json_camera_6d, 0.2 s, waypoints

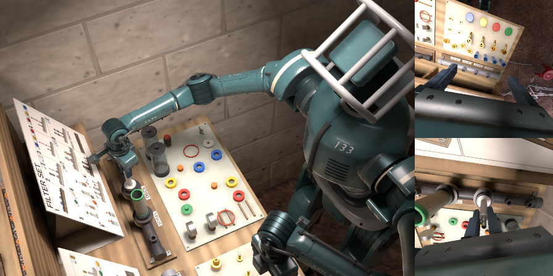R -262 109 1683, 4 62 78, -70 -54 47, 16. L 146 310 1174, 5 62 78, 48 67 -57, 110. Base. Camera 1530, -5 -62 -78
{"right": {"position": [-0.262, 0.109, 1.683], "rotation": [-0.711, 0.569, -0.414, -0.702, -0.537, 0.469], "gripper": 0.016}, "left": {"position": [0.146, 0.310, 1.174], "rotation": [0.875, -0.404, 0.266, 0.481, 0.670, -0.566], "gripper": 0.110}, "base": [0.000, 0.000, 0.000]}

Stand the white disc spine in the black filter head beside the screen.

{"right": {"position": [-0.263, 0.107, 1.680], "rotation": [-0.711, 0.569, -0.414, -0.702, -0.537, 0.469], "gripper": 0.034}, "left": {"position": [0.147, 0.310, 1.174], "rotation": [0.875, -0.404, 0.266, 0.481, 0.670, -0.566], "gripper": 0.110}, "base": [0.000, 0.000, 0.000]}
